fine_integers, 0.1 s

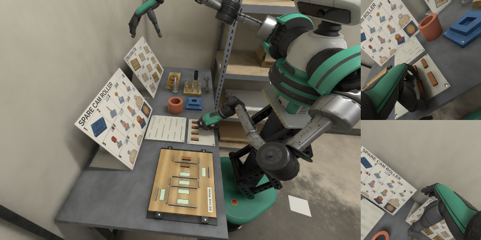R 655 -159 433, -3 1 -100, 100 0 -3, 96, tips 15 -12 123, 21 106 124, 4 106 125, -13 107 122, -28 104 102. L 348 -12 6, 1 0 -100, -100 9 -1, 22, tips 17 -21 106, 17 -71 108, 6 -45 63, -10 -43 56, -22 -41 51. Base. Camera 506 624 657, -1 -73 -68, -100 -1 3
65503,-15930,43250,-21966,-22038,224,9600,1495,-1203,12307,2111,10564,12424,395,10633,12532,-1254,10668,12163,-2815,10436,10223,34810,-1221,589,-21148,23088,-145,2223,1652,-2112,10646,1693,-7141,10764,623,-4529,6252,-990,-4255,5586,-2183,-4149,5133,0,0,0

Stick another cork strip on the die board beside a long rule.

65551,-15950,43223,-21965,-22035,227,9600,1492,-1200,12307,2112,10562,12425,393,10631,12533,-1256,10666,12164,-2816,10434,10224,34838,-1111,1256,-21156,23078,-139,670,1708,-2675,10507,1784,-6449,10606,625,-4535,6239,-1000,-4281,5548,-2144,-4149,5134,6,-21,1
